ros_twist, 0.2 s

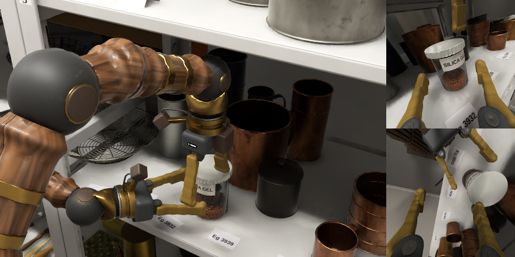R 536 -274 140, 0 0 -100, 100 -3 0, 100. L 577 -214 63, 78 -62 -9, -62 -78 0, 100. Camera -46 -611 670, 72 45 -53, 53 -85 0

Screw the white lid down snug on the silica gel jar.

right_twist: {linear: {x: -0.103, y: -0.048, z: -0.003}, angular: {x: 0.01, y: -0.01, z: 0.00}}
right_gripper: {position: 0.100}
left_twist: {linear: {x: -0.069, y: 0.056, z: 0.015}, angular: {x: 0.00, y: 0.00, z: 0.00}}
left_gripper: {position: 0.100}
